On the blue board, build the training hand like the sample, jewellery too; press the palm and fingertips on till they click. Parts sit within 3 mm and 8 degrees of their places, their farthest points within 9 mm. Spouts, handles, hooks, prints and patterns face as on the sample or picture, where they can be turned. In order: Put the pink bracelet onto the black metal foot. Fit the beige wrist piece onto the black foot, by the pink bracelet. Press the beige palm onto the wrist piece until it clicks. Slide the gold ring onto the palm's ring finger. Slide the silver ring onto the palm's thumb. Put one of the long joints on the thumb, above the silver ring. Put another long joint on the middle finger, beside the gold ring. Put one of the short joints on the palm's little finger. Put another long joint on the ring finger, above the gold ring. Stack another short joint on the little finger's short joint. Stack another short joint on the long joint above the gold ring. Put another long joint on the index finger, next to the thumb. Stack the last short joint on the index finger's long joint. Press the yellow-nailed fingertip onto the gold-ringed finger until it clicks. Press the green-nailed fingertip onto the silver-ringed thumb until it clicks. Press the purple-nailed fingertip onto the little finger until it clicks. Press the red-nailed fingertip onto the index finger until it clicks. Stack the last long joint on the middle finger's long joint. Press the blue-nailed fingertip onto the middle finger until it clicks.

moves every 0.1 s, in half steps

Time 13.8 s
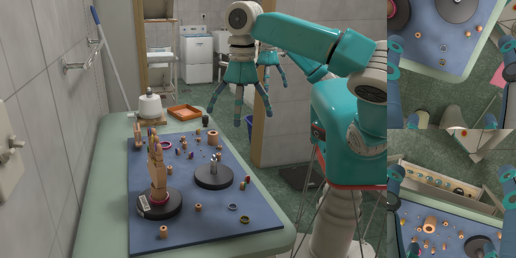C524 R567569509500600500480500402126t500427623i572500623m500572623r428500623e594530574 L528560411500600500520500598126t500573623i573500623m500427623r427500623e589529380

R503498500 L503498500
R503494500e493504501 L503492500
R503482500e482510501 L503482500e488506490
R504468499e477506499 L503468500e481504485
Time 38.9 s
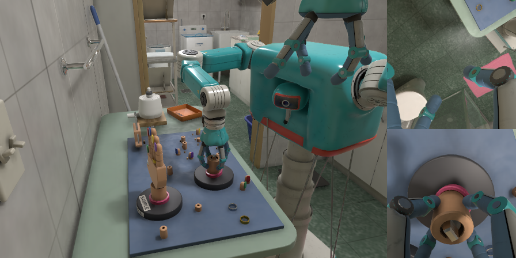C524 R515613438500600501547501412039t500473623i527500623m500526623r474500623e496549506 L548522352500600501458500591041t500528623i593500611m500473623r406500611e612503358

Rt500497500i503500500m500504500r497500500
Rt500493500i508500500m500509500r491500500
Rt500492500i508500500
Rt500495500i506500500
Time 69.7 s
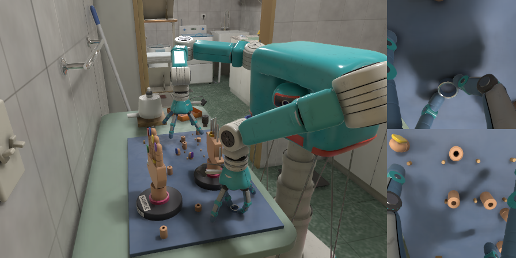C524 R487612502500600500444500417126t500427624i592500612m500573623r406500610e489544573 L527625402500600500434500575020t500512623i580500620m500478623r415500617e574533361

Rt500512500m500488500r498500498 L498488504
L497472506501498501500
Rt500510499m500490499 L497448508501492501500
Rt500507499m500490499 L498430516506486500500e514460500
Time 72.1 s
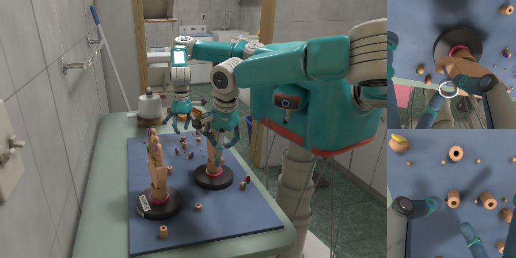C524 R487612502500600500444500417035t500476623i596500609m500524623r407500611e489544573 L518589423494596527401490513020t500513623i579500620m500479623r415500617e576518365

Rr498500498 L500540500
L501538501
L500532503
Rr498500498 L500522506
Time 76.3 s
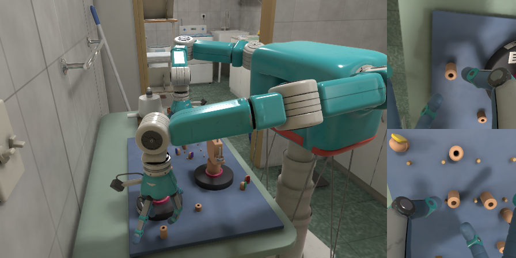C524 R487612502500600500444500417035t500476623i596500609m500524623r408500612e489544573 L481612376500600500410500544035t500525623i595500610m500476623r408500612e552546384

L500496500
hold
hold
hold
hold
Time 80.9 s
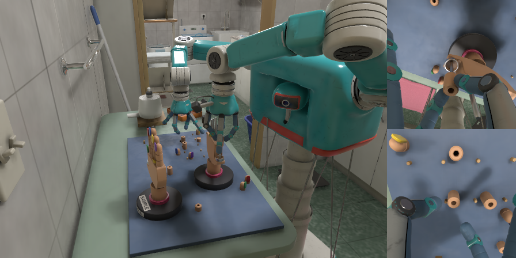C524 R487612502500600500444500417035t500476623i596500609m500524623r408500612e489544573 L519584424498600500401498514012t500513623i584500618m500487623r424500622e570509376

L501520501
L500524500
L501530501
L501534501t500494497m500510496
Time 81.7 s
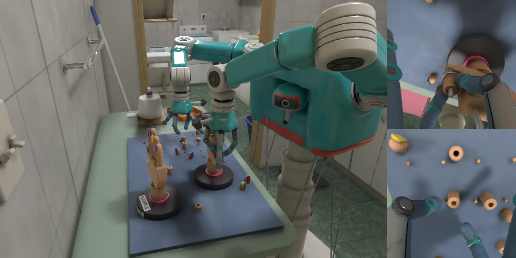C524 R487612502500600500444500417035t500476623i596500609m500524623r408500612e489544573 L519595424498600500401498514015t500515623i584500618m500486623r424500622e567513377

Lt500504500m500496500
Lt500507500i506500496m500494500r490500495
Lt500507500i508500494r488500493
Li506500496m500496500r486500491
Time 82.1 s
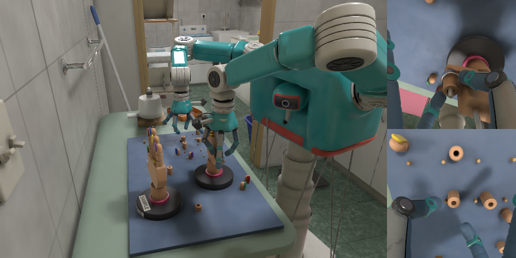C524 R487612502500600500444500417035t500476623i596500609m500524623r408500612e489544573 L519595424498600500401498514027t500521623i587500616m500481623r417500618e567513377

R501500499t500501500m500498500 L501492501t500501500i508500494r490500493
R501508499t500504499i499500500m500493498r497500497 L501480501t500499500r491500493
R504520499t500501500i500500499m500499500r496500496 L501462499i504500497
R504530499t500504499i499500500m500494498r496500497 L500438497i503500497
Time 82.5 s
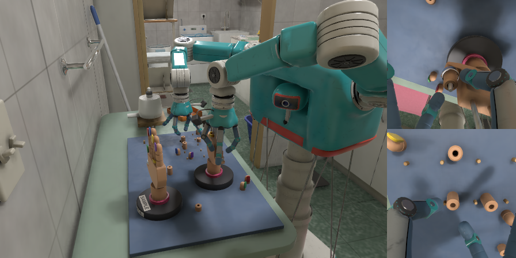C524 R487615502500600500444500417029t500478623i595500610m500521622r408500612e488545572 L519591424498600500401498514030t500522623i593500611m500479623r406500610e568511377

R504532499t500504501i502500499m500497501r495500496 L496418493500498500500i503500497
R501526499 L488408481500496500500r499500499
R501518501t500504501m500497501 L478418463500494500500
Rt500505500m500495500 L465446442500490497500
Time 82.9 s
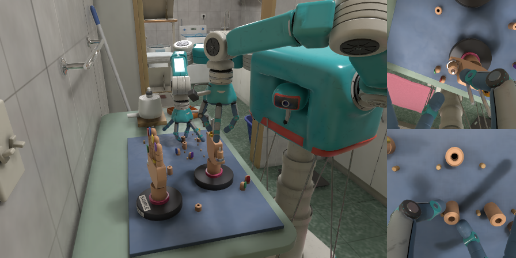C524 R487621502500600500444500417022t500482624i597500608m500518623r404500609e488549571 L516573419497600500401498511030t500522623i596500609m500479623r404500609e573506376

Rt500506500m500495500 L453478426500488497500
Rt500506500m500495500 L450512421501488499500e489522491
Rt500502500 L451534422500488500500
Rt500503498i499500501m500494497 L453544424500488500500
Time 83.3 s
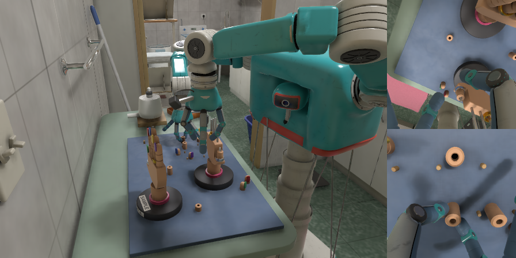C524 R487621502500600500444500417014t500487624i597500608m500515624r404500609e488549572 L505574403499600501400499502030t500522623i596500608m500479623r404500608e571510374

Rt500507496i497500502m500489494r502500502 L454548428500488500500
Rt500510494i494500505m500486492r505500504 L458548435500490500500
Rr507500506 L469542450500492500500
Rt500510495i495500504m500487493 L483530470
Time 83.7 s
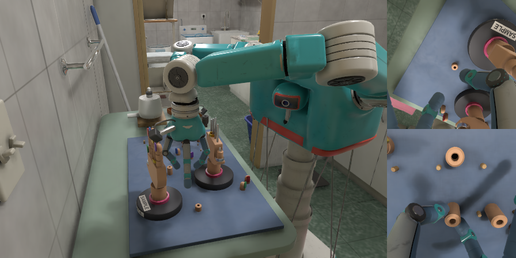C524 R487621502500600500444500417012t500487623i592500612m500513623r408500612e488549572 L496585388500600501400500494030t500522623i596500608m500479623r404500608e566520373

Ri495500504r505500504 L492518486499498501500
Ri494500504r505500503 L497508494
Ri494500504r504500503
Ri494500504
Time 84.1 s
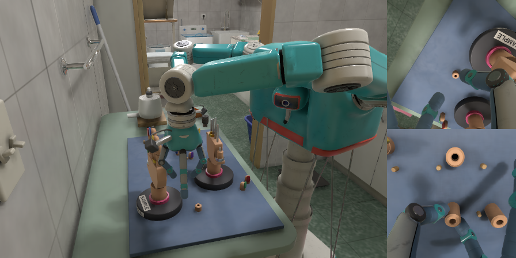C524 R487621502500600500444500417012t500487623i586500617m500513623r414500617e488549572 L494588386500600501400500493030t500522623i596500608m500479623r404500608e565522373

Ri494500503r504500502 L503496503
Rr501500501
hold
R501492499i496500502r502500501
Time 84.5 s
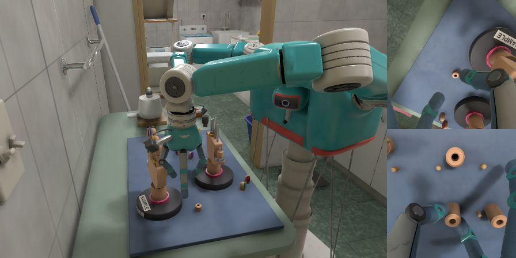C524 R487621502500600500444500417012t500487623i579500620m500513623r415500618e488549572 L494588386500600501400500493030t500522623i596500608m500479623r404500608e565522373

R503480497i496500502r501500501
R504464493
R509444483500502500500r501500500
R517428468r499500500
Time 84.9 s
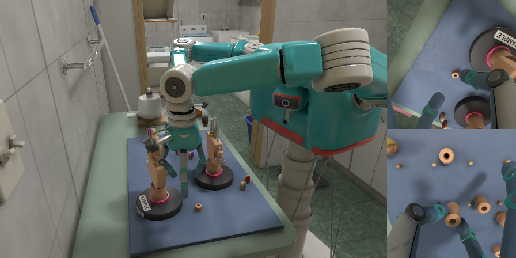C524 R488612499500600500444500417012t500487623i576500622m500513623r418500619e488545570 L494588386500600501400500493030t500522623i596500608m500479623r404500608e565522373

R523418451500504500500e491460456 Le499500501
R527418439500506500500r502500501
R532420432500508500500
R533424427500508500500
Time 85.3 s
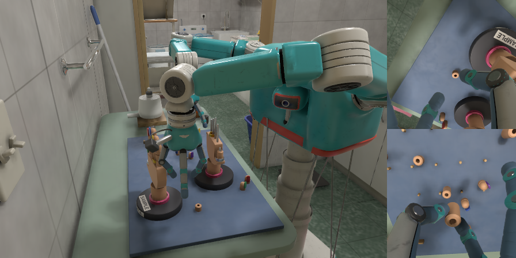C524 R494595485500600500440500420012t500487623i576500622m500513623r419500620e486537558 L494588386500600501400500493030t500522623i596500608m500479623r404500608e565522373

R533428425500508500500
R535430423500508500500r502500501
R536434422500510500500
R536436419500510500500
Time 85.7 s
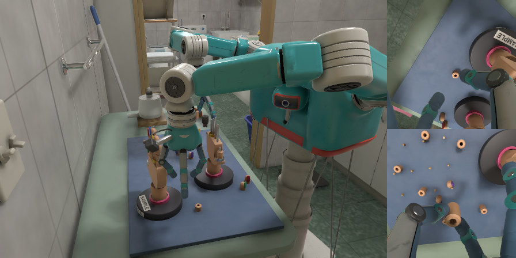C524 R502580467500600500434500425012t500487623i576500622m500513623r421500620e487530540 L494588386500600501400500493030t500522623i596500608m500479623r404500608e565522373

R536436419500508500500e525460413
R538438418500508500500
R538440418500510500500
R538444418499510501500
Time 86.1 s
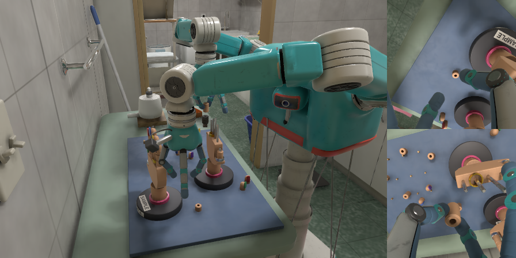C524 R509567449501600501429501429012t500487623i576500622m500513623r421500621e493522521 L494588386500600501400500493030t500522623i596500608m500479623r404500608e565522373

R536452419499508501500
R532468429500506500500
R523490454500504500500
R512504478497504500500
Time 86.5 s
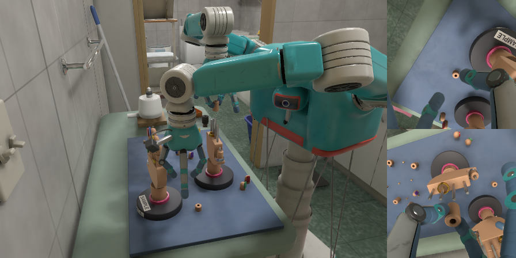C524 R515562435500600501426501433012t500487623i576500622m500513623r421500621e502519506 L494588386500600501400500493030t500522623i596500608m500479623r404500608e565522373

R504504493
hold
R501498501
hold
R500502503
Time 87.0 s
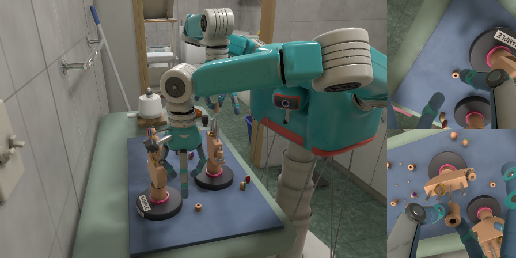C524 R515563435501600500426500433012t500487623i576500622m500513623r421500621e502520505 L494588386500600501400500493030t500522623i596500608m500479623r404500608e565522373

R501512504501500499500
R500520506
R500520503
R500520503
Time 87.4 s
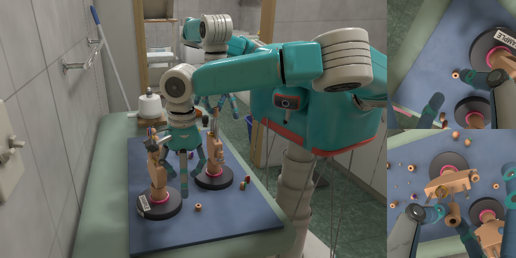C524 R515567436501600501426501433012t500487623i576500622m500513623r421500621e501522506 L494588386500600501400500493030t500522623i596500608m500479623r404500608e565522373

R501524501e496508501
R501532501e494510503
R501542501
R501548501
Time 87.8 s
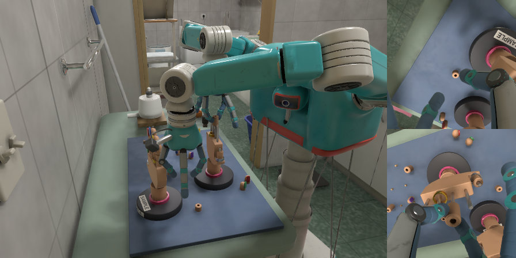C524 R515575436501600501426501433012t500487623i576500622m500513623r421500621e500525506 L494588386500600501400500493030t500522623i596500608m500479623r404500608e565522373

R500546500
R501538501t500506497m500492496r501500500
R503526500t500501500m500499500r501500500
R503514500t500499500m500501500r499500500
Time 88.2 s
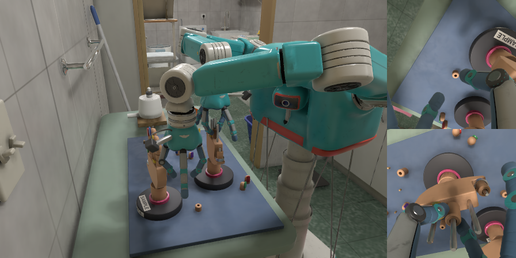C524 R515584436501600501426501433013t500487623i576500622m500513623r422500621e498530506 L494588386500600501400500493030t500522623i596500608m500479623r404500608e565522373

R501504501t500498500m500502500r499500500
R501500501t500497499m500503499
Rt500494500i504500498m500506500r497500498
Rt500493500i511500494m500507500r492500495
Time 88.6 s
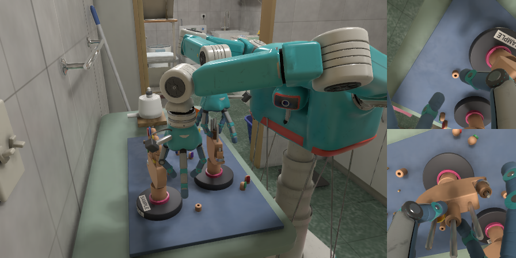C524 R515585436501600501426501433020t500483623i576500621m500516623r420500620e498530506 L494588386500600501400500493030t500522623i596500608m500479623r404500608e565522373

Rt500495500i512500493r487500492
Ri511500493r488500491
R501490501i510500493r493500494
R501478501i508500494
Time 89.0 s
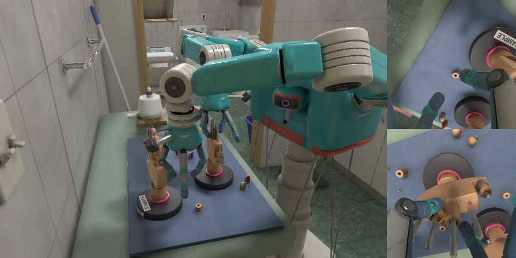C524 R515584436501600501426501433030t500478623i590500614m500522623r409500613e498530506 L494588386500600501400500493030t500522623i596500608m500479623r404500608e565522373

R501456501i506500495r498500498
R501430501r497500497
R486424511
R458442531
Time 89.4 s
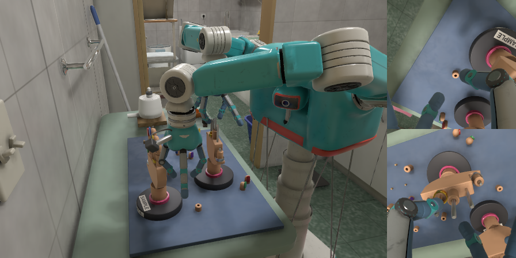C524 R513572437501600501426501433030t500478623i596500609m500522623r410500614e499524507 L494588386500600501400500493030t500522623i596500608m500479623r404500608e565522373

R436478546t500498500m500502500e476488550
R426514553
R426538553t500498500m500502500
R426548553
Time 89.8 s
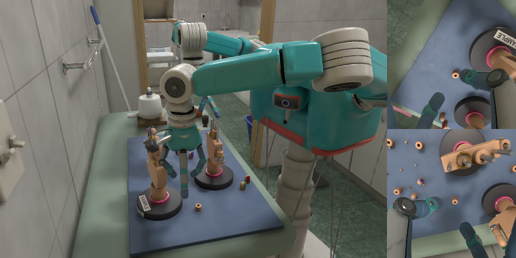C524 R498573447501600501426501433034t500476623i596500609m500524623r410500614e493525519 L494588386500600501400500493030t500522623i596500608m500479623r404500608e565522373

R428554552
R431556549
R432558547
R435560548500502503500
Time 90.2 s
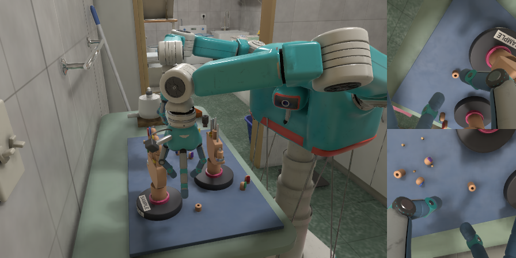C524 R482586458501600501426501433035t500476623i596500609m500524623r410500614e487534530 L494588386500600501400500493030t500522623i596500608m500479623r404500608e565522373

R436564546
R438566545e490532536
R445570538e493534528
R455570531e495538521
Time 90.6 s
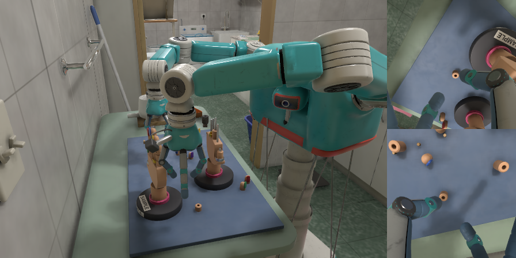C524 R468602468500600501425501434035t500476623i596500609m500524623r410500614e485541538 L494588386500600501400500493030t500522623i596500608m500479623r404500608e565522373

R470560523e497532511
R486542511
R496524504
hold
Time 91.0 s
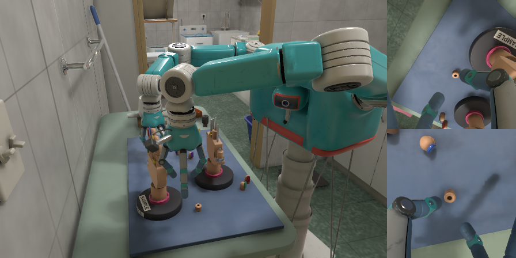C524 R464612471500600501425501434035t500476623i596500609m500524623r410500614e485547539 L494588386500600501400500493030t500522623i596500608m500479623r404500608e565522373

hold
R503496500
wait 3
R503496500
hold
hold
R504508502t500502499m500497499r493500494
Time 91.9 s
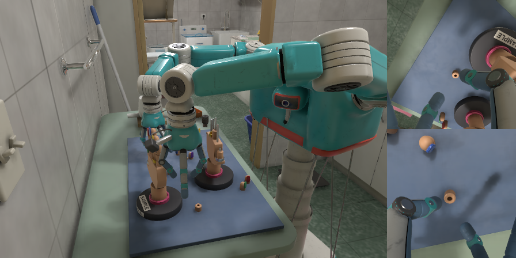C524 R464612471500600501425501434035t500476623i596500609m500524623r410500614e485547539 L494588386500600501400500493030t500522623i596500608m500479623r404500608e565522373

R504522502497500500500t500506498i497500502m500492497r495500496
R504536504t500502500i501500500m500498500r494500495
R504542504t500504499i498500502m500495499r498500498
R504538502t500502501i502500499m500499502r497500497
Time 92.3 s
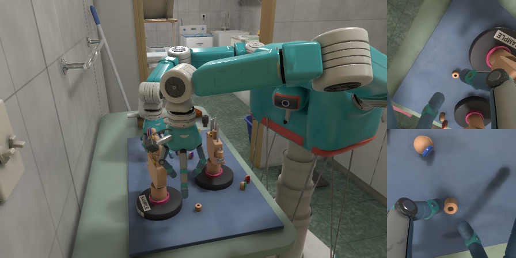C524 R465620472500600500425500434027t500480622i595500609m500520622r405500610e485551540 L494588386500600501400500493030t500522623i596500608m500479623r404500608e565522373

R501526501t500503501m500498501r498500498
R501512501t500503501m500497501
Rt500504500m500496500
Rt500505500m500495500
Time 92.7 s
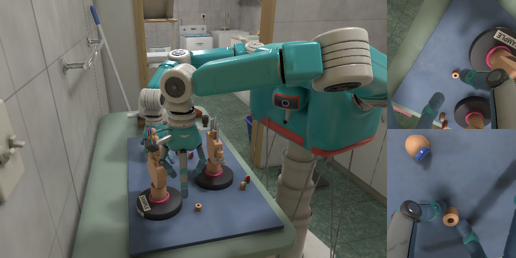C524 R465624472500600500425500434019t500484623i596500608m500517623r404500608e485554540 L494588386500600501400500493030t500522623i596500608m500479623r404500608e565522373

R501496501t500505500m500495500
Rt500505500m500495500
Rt500501499m500497499
R501494501t500504497i499500501m500492495r502500502
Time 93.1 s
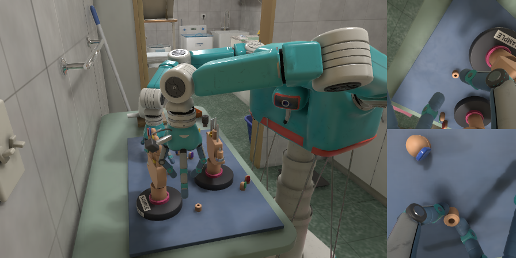C524 R465624472500600500425500434014t500487624i596500608m500514624r404500608e485553540 L494588386500600501400500493030t500522623i596500608m500479623r404500608e565522373

R503486497t500508495i496500504m500487492r505500504
R504472493t500509495i494500505
R510456482t500509495i494500505r505500504
R519442471i495500504r505500504
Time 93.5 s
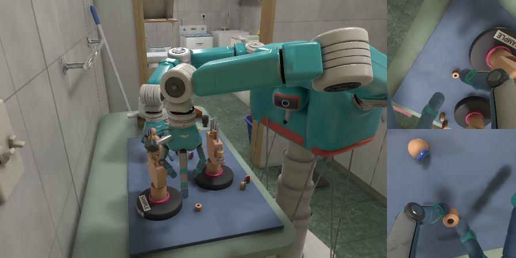C524 R466619470500600500425500434012t500487623i591500613m500512622r409500612e485551539 L494588386500600501400500493030t500522623i596500608m500479623r404500608e565522373

R528428460i495500504r505500504e504462466
R535422453i495500504r506500504e507456458
R540418449r506500504
R545418452r506500504
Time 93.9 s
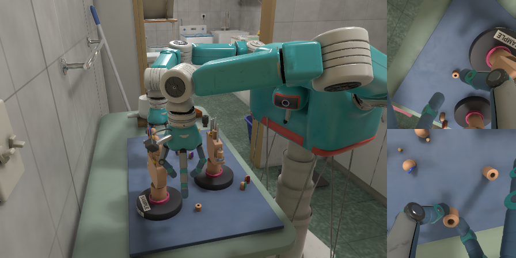C524 R472602460500600500425500434012t500487622i586500617m500513622r415500617e486542531 L494588386500600501400500493030t500522623i596500608m500479623r404500608e565522373

R549420456r506500503
R552420459
R555420465
R560420471r504500502
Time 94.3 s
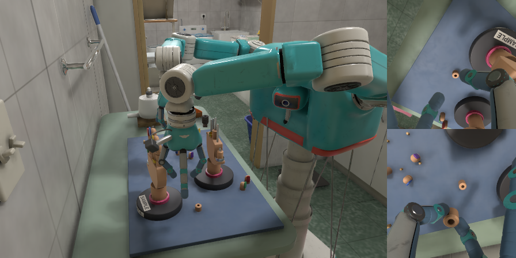C524 R483585450500600500425500434012t500487622i585500617m500513622r421500620e489534523 L494588386500600501400500493030t500522623i596500608m500479623r404500608e565522373

R566422477500498500500e521452475
R573426481
R580432488
R582444494
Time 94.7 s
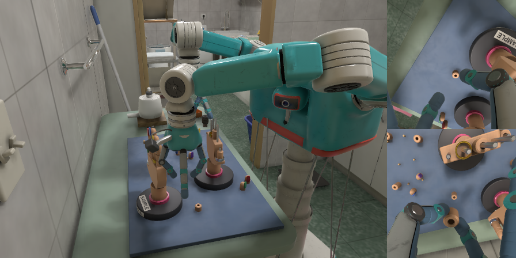C524 R499569446500600499426500433012t500487622i585500617m500513622r424500622e494524518 L494588386500600501400500493030t500522623i596500608m500479623r404500608e565522373

R576478499
R565510505
R539526504
R516526502
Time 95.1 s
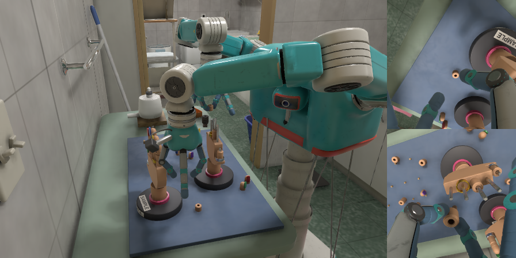C524 R512569446500600499426500433012t500487622i585500617m500513622r424500622e495523516 L494588386500600501400500493030t500522623i596500608m500479623r404500608e565522373

R504514502
R501502501
hold
hold
R501508501
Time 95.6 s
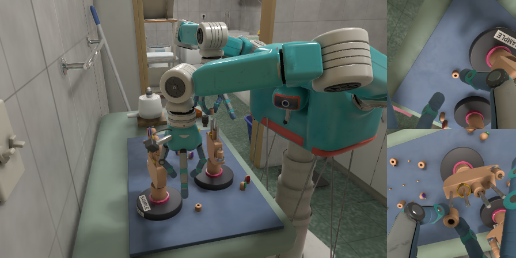C524 R513572446500600499426500433012t500487622i585500617m500513622r424500622e495524516 L494588386500600501400500493030t500522623i596500608m500479623r404500608e565522373

R503520500501500499500
R503522500
R500518500
R501522501
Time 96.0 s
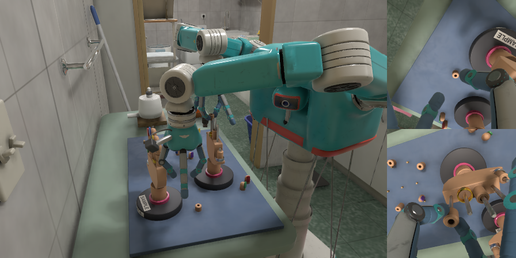C524 R513576446501600500426501433012t500487622i585500617m500512622r424500622e494526516 L494588386500600501400500493030t500522623i596500608m500479623r404500608e565522373

R501530501e496512501
R501536501e496516498
R503538500t500507497m500492496e496518498
R501530501t500502499m500497499
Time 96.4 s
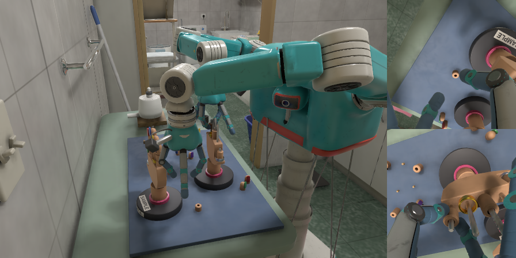C524 R513584446501600500426501433012t500487622i585500617m500513622r424500622e493530516 L494588386500600501400500493030t500522623i596500608m500479623r404500608e565522373

R500516500t500499500m500501500
R501506501t500498500m500502500
Rt500497500m500503500
Rt500496500m500504500
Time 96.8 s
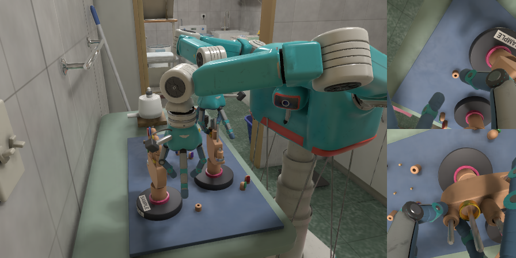C524 R513587446501600500426501433017t500485623i585500617m500515623r424500622e493531516 L494588386500600501400500493030t500522623i596500608m500479623r404500608e565522373

Rt500494500i505500496m500506500r490500495
Ri508500494r485500491
Ri509500493r486500491
R503492500i507500494r489500492
